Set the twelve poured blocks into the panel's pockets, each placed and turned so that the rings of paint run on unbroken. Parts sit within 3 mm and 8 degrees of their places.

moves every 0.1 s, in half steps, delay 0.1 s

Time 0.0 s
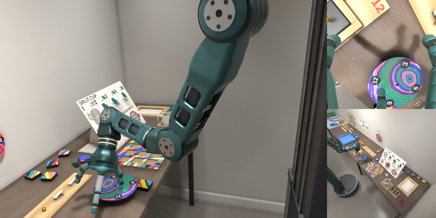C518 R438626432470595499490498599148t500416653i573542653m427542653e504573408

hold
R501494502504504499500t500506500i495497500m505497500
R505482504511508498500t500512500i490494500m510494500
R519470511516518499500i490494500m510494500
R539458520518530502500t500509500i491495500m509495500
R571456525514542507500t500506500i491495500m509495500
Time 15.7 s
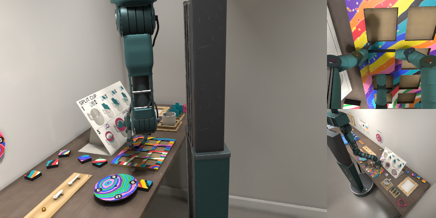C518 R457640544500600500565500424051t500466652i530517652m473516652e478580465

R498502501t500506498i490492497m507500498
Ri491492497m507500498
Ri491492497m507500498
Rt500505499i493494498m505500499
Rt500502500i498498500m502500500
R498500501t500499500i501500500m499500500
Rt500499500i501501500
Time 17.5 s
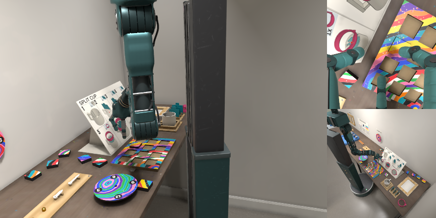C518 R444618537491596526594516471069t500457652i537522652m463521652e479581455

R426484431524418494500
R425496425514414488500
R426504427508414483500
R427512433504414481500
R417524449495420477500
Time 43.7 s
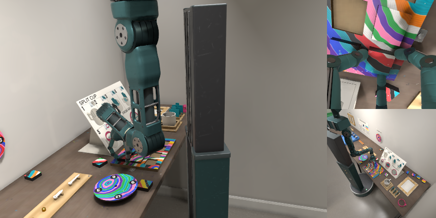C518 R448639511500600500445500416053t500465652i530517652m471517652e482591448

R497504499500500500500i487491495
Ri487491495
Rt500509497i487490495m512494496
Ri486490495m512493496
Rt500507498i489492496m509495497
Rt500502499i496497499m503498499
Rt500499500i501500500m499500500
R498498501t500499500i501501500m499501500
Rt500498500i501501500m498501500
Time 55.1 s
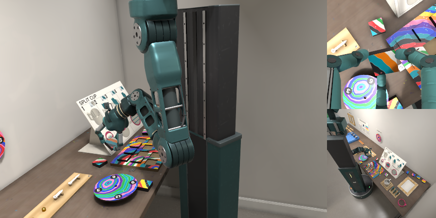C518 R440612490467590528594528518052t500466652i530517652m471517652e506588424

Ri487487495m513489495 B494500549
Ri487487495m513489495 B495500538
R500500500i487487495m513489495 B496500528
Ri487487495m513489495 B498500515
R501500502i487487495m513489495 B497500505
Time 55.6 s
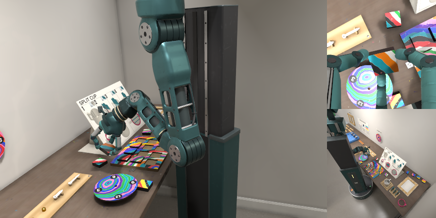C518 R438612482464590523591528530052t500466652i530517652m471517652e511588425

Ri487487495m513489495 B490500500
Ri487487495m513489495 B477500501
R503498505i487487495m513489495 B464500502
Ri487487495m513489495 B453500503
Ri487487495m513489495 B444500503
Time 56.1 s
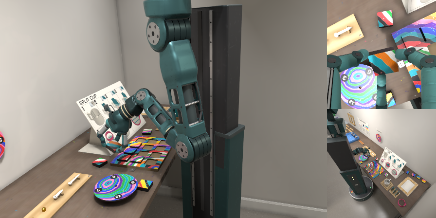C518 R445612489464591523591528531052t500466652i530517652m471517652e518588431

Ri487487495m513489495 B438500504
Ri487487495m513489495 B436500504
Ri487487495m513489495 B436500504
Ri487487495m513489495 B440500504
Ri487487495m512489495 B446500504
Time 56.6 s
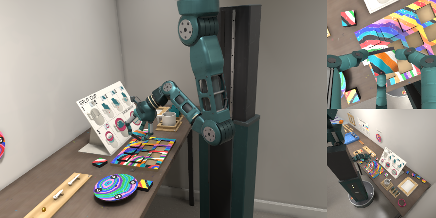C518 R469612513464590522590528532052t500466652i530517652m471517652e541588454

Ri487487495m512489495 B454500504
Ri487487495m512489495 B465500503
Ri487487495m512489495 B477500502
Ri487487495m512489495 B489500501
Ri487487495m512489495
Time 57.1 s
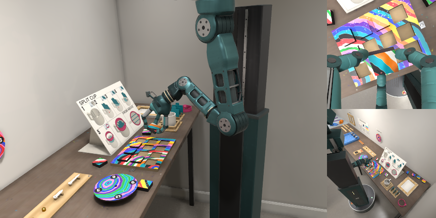C518 R482611526463590522590529533052t500466652i530517652m471517652e557588471

Ri487487495m512489495
Ri487487495m512489495
Ri487487495m512489495
Ri487487495m512489495
Rt500514495i488487495m512489495
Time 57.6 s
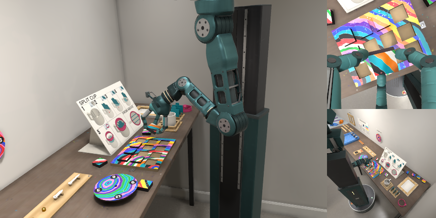C518 R482612526463590522590528533052t500466652i530517652m471517652e557588471

Ri488487495m512489495
Ri487487494m512489495
R499500498t500512496i487487495m512489495
Ri487487495m512489495
R497510488497496495500t500513496i487487495m512489495
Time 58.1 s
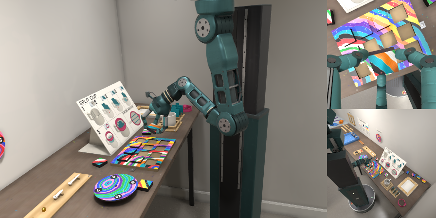C518 R482612526464590522590528533052t500466652i530517652m471517652e557588471

R490524471492490488500i488487494m512489495
R486546449484486475500i488487494m512489495
R483564434478486462500i488487495m512489496
R482572426479486457500i488487495m512489495
R482572426484486460500i488487495m512489495
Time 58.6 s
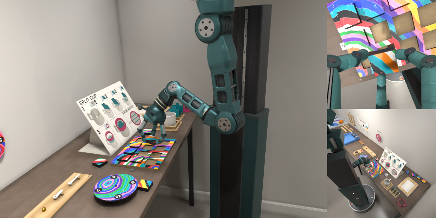C518 R479623513483598507591513539052t500466652i530517652m471517652e556590478

R485560441490488473500i488487495m512489495
R490546459494492487500i488487495m512489495
R496526479i488487495m512488495
Ri488487495m512488495
R501500502500500500500i488487495m512488495
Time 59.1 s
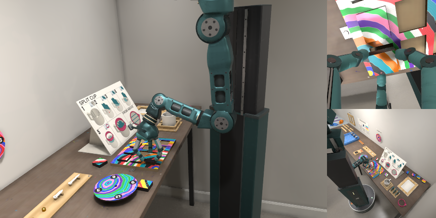C518 R477636502500600500589500546052t500466652i530517652m471517652e552591485

Ri488487495m512488495
R498500501t500512496i489487495m511489495
R497508502t500511497i490488496m510490496
R497514502t500510497i491488496m509490496
R497516502i491489497m509491497
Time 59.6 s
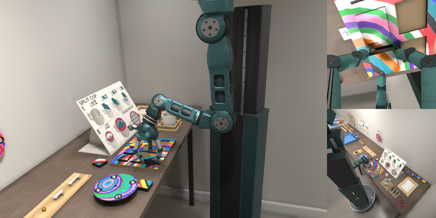C518 R477637502500600500589500546052t500466652i530517652m470517652e552591485

R498514501i491489497m508491497
R501508497i492489497m508491497
R502504496i492489497m508491497
R502506496t500509497i492489497m508491497
R501506497i492489497m507491497
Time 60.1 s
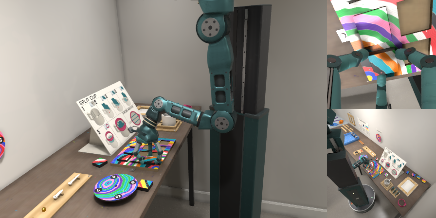C518 R477639502500600500589500546053t500466652i531518652m470517652e553591484

R501504497i492489497m507491497
Rt500512497i491489497m508491497
Rt500512496i490488496m508491497
Ri490488496m509490497
Rt500508498i492491497m507492498
Rt500503499i497496499m503497499
R502500499t500499500i501500500m499500500
R502498499t500499500m499501500
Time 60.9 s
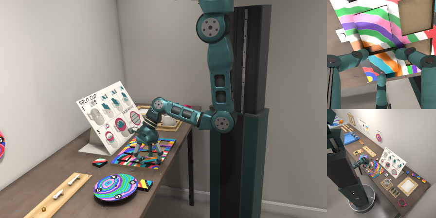C518 R477640502500600500589500546053t500465652i531518652m470517652e553591484

Rt500498500i501501500m498501500
R500498500t500499500
R498494501
R497478499
R493460500499496503500t500498500i502501500m498501500
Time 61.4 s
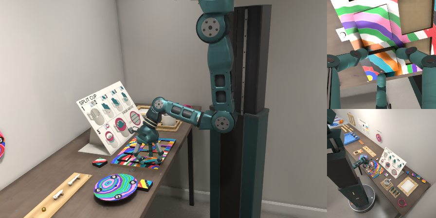C518 R477639501500600500589500546058t500463652i533519652m468518652e553591484

R473440503500484512500t500495500i504503500m495503500
R449426507504470521500t500494500m495503500
R423426510513456530500
R402438511517448537500i502501500
R387464514518446531500
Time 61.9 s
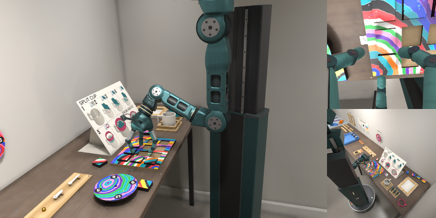C518 R466623503485599503577509563068t500458652i536521652m464521652e545591488

R381486518516448518500
R388506518511452495500
R401520517505458475500
R418528513501466468500
R434532509499472469500
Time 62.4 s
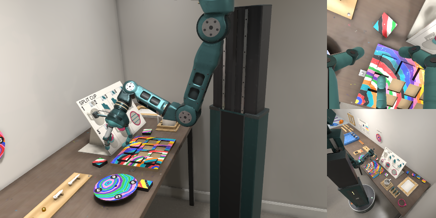C518 R437621507477597504539506592069t500457652i537522652m463521652e516586499

R449538507498476475500
R458542506499478479500
R468544502498480487500
R474542500499482491500
R484536501499484496500
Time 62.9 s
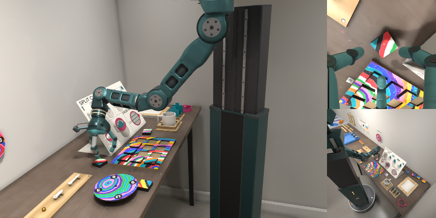C518 R423631508498600500518500598069t500457652i537522652m463521652e490571505

R492526498499490498500
R499516498500496500500
hold
hold
R501512502
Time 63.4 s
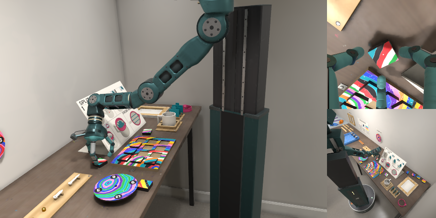C518 R421637508500600500510500600069t500457652i537522652m463521652e484564507

R499524503498498501500t500502500i498499500m501499500
R499524503t500503500i496498500m504498500
R501520502501500502500t500501500i498499500m502499500
R500512500t500506500i495497500m506497500
Rt500511500i491495500m509495500
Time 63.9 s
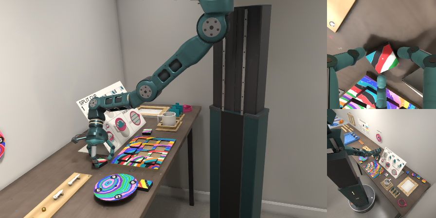C518 R421641509500600500509500600064t500459652i535520652m465520652e482563508

R500500500500500500500t500511500i490494500m510494500
R500500500t500501500i498499500m502499500
Rt500504498i493496497m508495497
Rt500510496i486492494m515492494
Rt500512496i485491494m516491493
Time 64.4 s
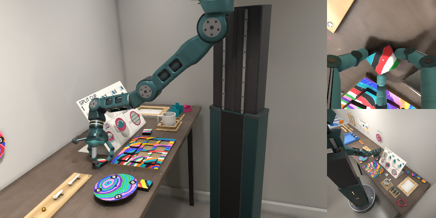C518 R421642509500600500509500600054t500464653i530518653m470518653e482562508

Rt500512496i487492495m515491494
R500496500i489493496
R500486500
R497472499501496502500
R486450500503474508500
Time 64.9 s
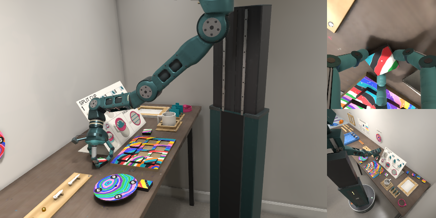C518 R421640509500600500509500600051t500465652i528516651m471517652e483564507

R470434498505448516500
R456430498512430526500m514490494
R447436496518424531500i489493496m514490494
R447448496522422533500i489493496m514490494
R451458498526422533500i489493496m513490494
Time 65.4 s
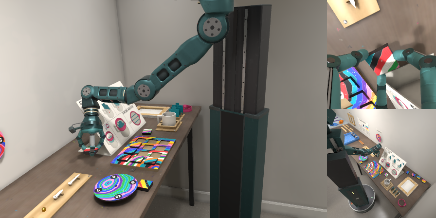C518 R411625509481598504464489593050t500465652i528516651m471517652e480561505

R462470501531422530500i489493496m513490494
R472482504537424524500i489493496m513490494
R484492508541424519500i489493496m513489495
R494496513545424514500i490493496m513489495
R510500515546426508500i490493496m513489495
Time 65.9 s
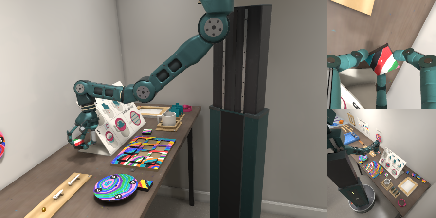C518 R401618510453588507420454539050t500465652i528516651m471517651e480562500

R523502516547426503500i490493496m513489495
R540502517546426494500i490493496m513489495
R555502519546426487500i490493496m513489495
R571500518546428482500i490493496m513488495
R587498520543432479500i490493496m513488495
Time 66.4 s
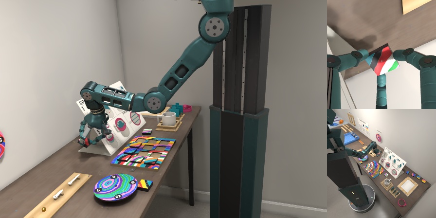C518 R409618514448585508421454460050t500465652i528516651m471517651e490572495

R602494524540434476500i490492497m512488495
R610492526536436474500i490492497m512488495
R616494527532436472500i490492496m512488494
R615502525526434466500i490492496m512487495
R610522519517436460500t500512496i490492496m512487495
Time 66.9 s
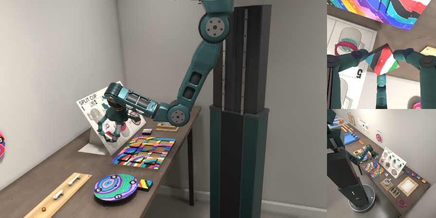C518 R436617521461592510457492410051t500465652i528516652m471517652e513586492

R603542511508438457500i490492496m512487495
R589560504501444458500i490492496m512487495
R573568498498452463500i491492496m512487494
R552562495494466473500i491492496m512487494
R531548496495476484500i491493496m512487494
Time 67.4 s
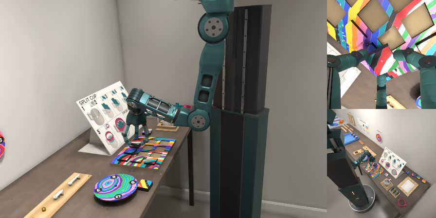C518 R463629523492600503510504401050t500465652i528516651m471517652e531590491

R515528497497488492500i491493497m512487495
Ri491493497m512487495
Ri491493497m512487495
Rt500513496i491493497m512487495
Ri491493497m512487495
Ri491493497m512486495
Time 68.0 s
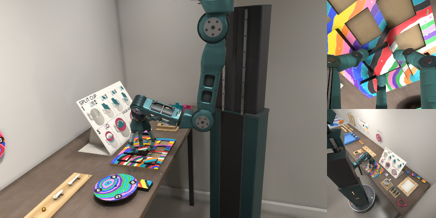C518 R467636523500600500521500402051t500465652i528516651m471517652e534591490

R497504499t500510497i493493497m511487495
R494512499498498501500i494494498m510488496
R494516499t500509497i494494498m509488496
R497516499t500510497i495495498m509488496
R501512502t500511497i495495498m509488496
R504506502i495495498m509488496
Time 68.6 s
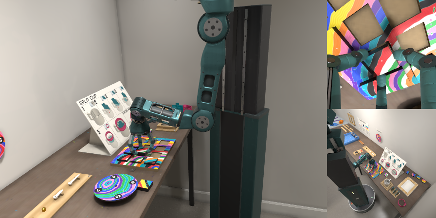C518 R466638523500600500522500402051t500465652i528516652m471517652e534591491

R507504503i495494498m509487496
R506506501i495494498m509487496
R503506501i495495498m509487496
Ri495495498m509487496
Ri495495498m509488496
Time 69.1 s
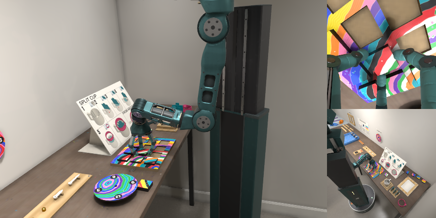C518 R467640523500600500522500402051t500465652i528516652m471517652e535591490

Ri496495499m509488496
Ri496495499m509488496
Rt500505498i498497499m505494498
R500498500t500499500i499500500m501500500
Ri501500500m499500500
Rt500499500i502501500m499501500
R500498500t500499500
R500496500
R500486500
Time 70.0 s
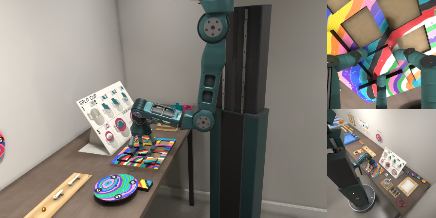C518 R467640523500600500522500402055t500463652i530517652m469518652e535591490

R499472498
R497454485502496503500t500495500i506503500m495503500
R498440463505490508500t500493500i509505500m492505500
R497432440509484518500t500493501i508505501
R494430418511478531500
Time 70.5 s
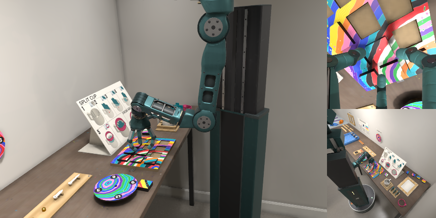C518 R467630519497600502525503403064t500459652i534520652m465520652e536591490

R496438402508472538500
R499454393502466537500t500499500m499501501
R508480392501462521500
R520508391499458496500
R529534395500456474500
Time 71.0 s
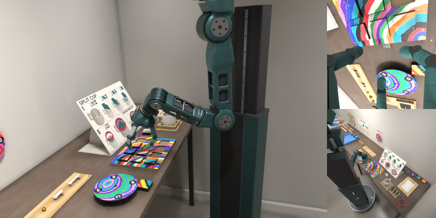C518 R466616494469595503547518414075t500454653i539522653m460523652e551591490

R535554400504456462500
R533564412504460462500
R528566422502468470500
R518558443502478482500
R508546464502488492500
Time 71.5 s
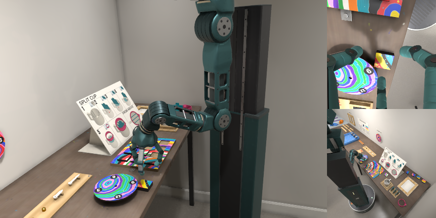C518 R475630469496600500577503437075t500454653i539522653m460523653e546591490

R500530481499494496500
R500514493
hold
R500500500
hold
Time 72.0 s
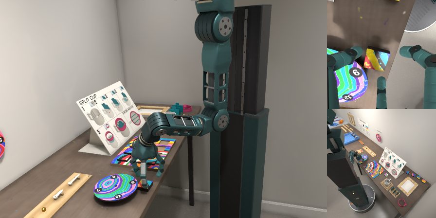C518 R476637464500600501581500442075t500454653i539522653m460523653e545591489

R497502499
R495506496498500501500
R495512496
R498516497
R499518498t500502500i498499500m503499500
R500518500t500506499i493496499m507496499
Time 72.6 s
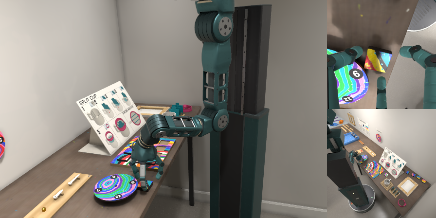C518 R476639463500600500581500442075t500454653i539522653m460523653e544591489

R501516502t500505500i496497500m504498500
Rt500509500i492496500m507496500
R500504500t500511500i490494500m510494500
Rt500512500m510494500
Rt500504499i494497498m506496498
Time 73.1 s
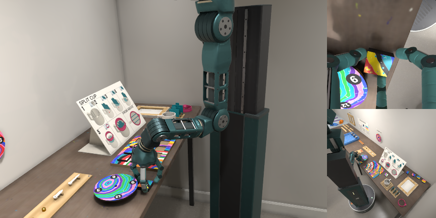C518 R476642463500600500581500442056t500464652i531518653m468519653e545591489

R500500500t500508497i488493495m512493495
Rt500512495i483490493m517490493
hold
Rm516491494
R503498501
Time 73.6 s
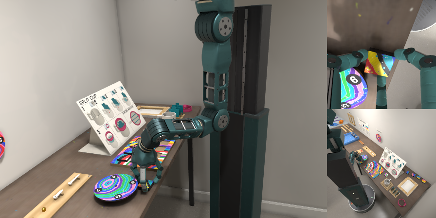C518 R475642463500600500581500442052t500466652i530517652m470518652e545591489

R508496502
R511496502
R511496502
R508486502498502501500
R507470503499504503500
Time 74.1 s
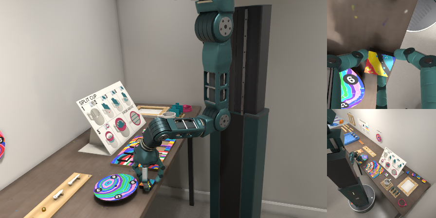C518 R477642464500600500581500442052t500466652i530517652m470517652e546591490

R508452512499516506500
R508438531495536510500
R501436549489556519500
R486440562487568528500
R472446571488574532500
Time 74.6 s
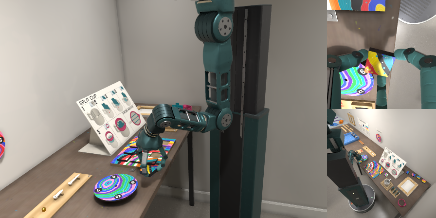C518 R479629470490599496564503423052t500466652i530517652m470517652e549591492

R464454576486576533500
R462464585487576528500
R465472597490574521500
R467482607493570514500
R470490615495564510500
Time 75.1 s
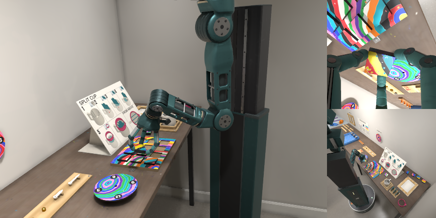C518 R469617492462593501499501400052t500466652i530517652m470517652e549591490

R472496621498556504500
R474502625499546498500
R477510625498534489500
R482518626496524479500
R488530620491516468500
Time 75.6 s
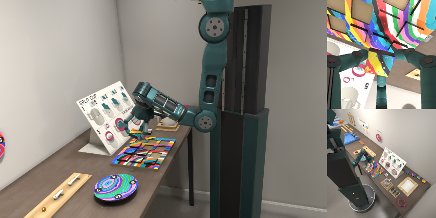C518 R462617524465592515453496412052t500466652i530517652m470517652e533591490

R496546610483508459500
R502554594480504463500
R505558580484502472500
R507556558490498480500
R506546534493498490500
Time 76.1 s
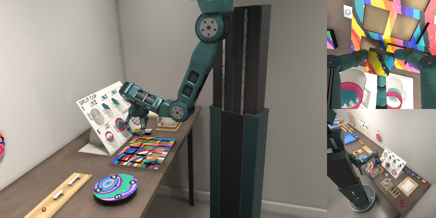C518 R462629552495600504444500417052t500466652i530517652m470517652e513584505

R503532515497498495500m516492494
R501514504m516492494
Rm516492494
Rm516492494
Rm516492494
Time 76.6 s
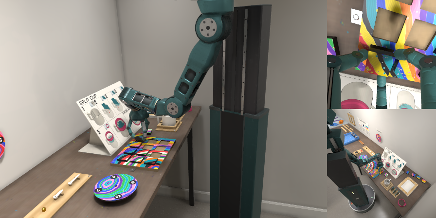C518 R463636557500600501445501416052t500466652i530517652m470517652e510582508

R500506500t500510497i485491494m515493495
R498514501500498500500t500509497i486492494m514494495
R498518501i486492495m514494496
R498516501m514494496
R500510500t500510497i485491495m515493495
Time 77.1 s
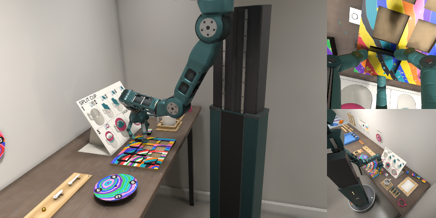C518 R463639557500600501446501416053t500466652i530517652m470517652e510582508

R501504497t500511497m516493495
R501504494i484491494m516493495
R502504496m516493495
R501502497m516493495
Rm516493495
R501502497m516493495
Rm516493495
Rm516493495
